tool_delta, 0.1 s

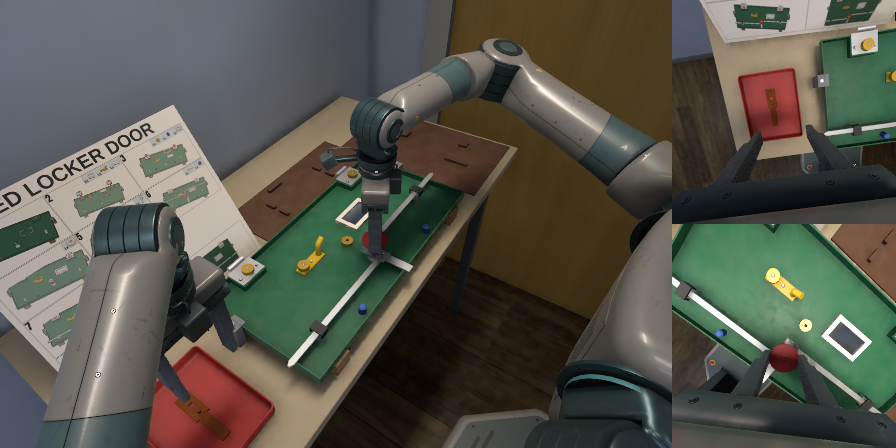R 52 620 616, 1 100 0, 10 0 100, 51. L -212 559 304, 0 100 0, 58 0 81, 80. Camera 686, -3 69 73, 100 5 0

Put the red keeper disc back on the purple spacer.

R500500503500500500490 L500500500500500500500
